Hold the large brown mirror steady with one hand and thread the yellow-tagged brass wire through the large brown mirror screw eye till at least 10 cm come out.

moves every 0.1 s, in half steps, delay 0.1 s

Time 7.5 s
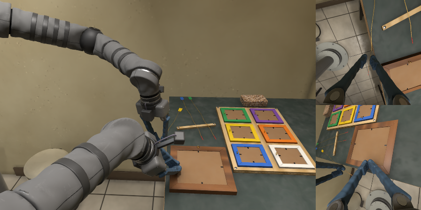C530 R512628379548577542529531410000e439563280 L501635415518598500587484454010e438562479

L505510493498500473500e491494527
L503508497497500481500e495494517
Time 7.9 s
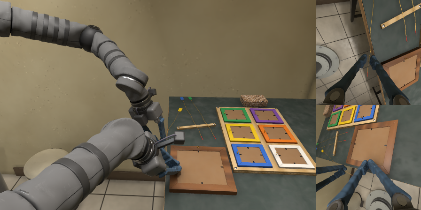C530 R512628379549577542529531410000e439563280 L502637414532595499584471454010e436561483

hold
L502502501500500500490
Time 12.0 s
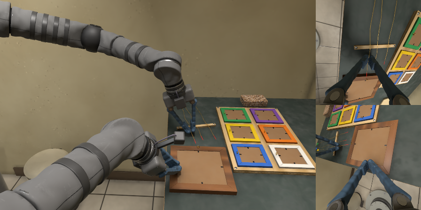C530 R512628379549577542529531410000e439563280 L529630426533594498594467504000e440559476

hold
hold
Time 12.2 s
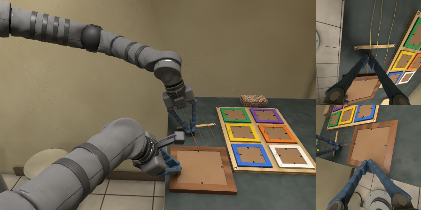C530 R512628379549577542529531410000e439563280 L529630426533594498594467504000e440559476

hold
hold
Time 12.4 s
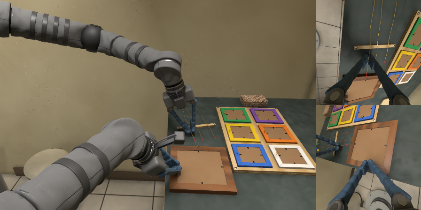C530 R512628379549577542529531410000e439563280 L529630426533594498594467504000e440559476

hold
hold
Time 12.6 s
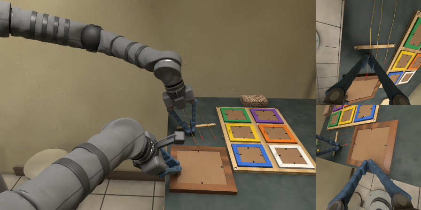C530 R512628379549577542529531410000e439563280 L529630426533594498594467504000e440559476

hold
hold
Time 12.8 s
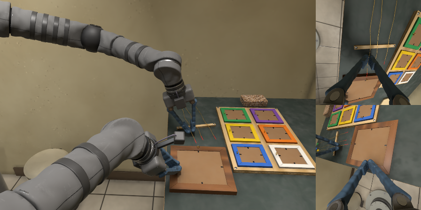C530 R512628379549577542529531410000e439563280 L529630426533594498594467504000e440559476

hold
hold
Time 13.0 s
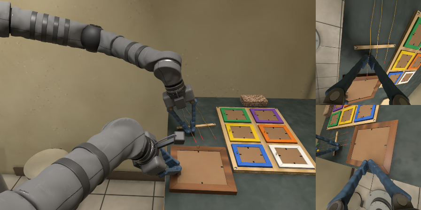C530 R512628379549577542529531410000e439563280 L529630426533594498594467504000e440559476

hold
hold
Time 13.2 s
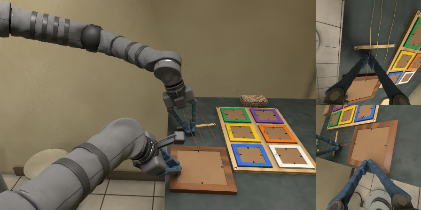C530 R512628379549577542529531410000e439563280 L529630426533594498594467504000e440559476

hold
hold
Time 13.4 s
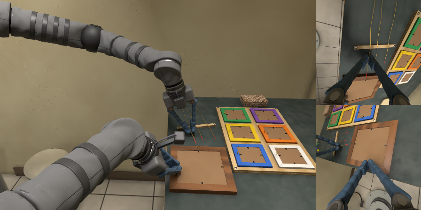C530 R512628379549577542529531410000e439563280 L529630426533594498594467504000e440559476

hold
hold
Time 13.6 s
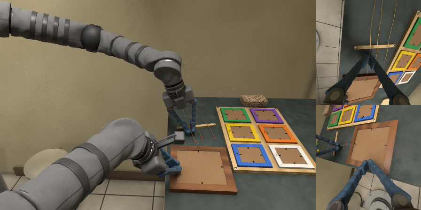C530 R512628379549577542529531410000e439563280 L529630426533594498594467504000e440559476

hold
L503500493
